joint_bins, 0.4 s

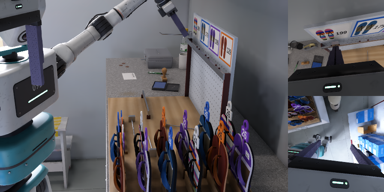R joints -2 140 39 86 -35 115 -151, 312 -312 1345, 0 0 -100, 0 -100 0, 128. L joints 140 72 -99 40 -102 92 -16, 442 761 1259, 53 22 -82, 36 -93 -1, 3. Torso joints 392. Base. Camera 702 -836 1572, -25 90 -36, 96 28 1

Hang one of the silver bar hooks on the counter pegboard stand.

128 128 128 128 128 128 128 255 125 121 128 115 131 126 122 0 128 128 128 128
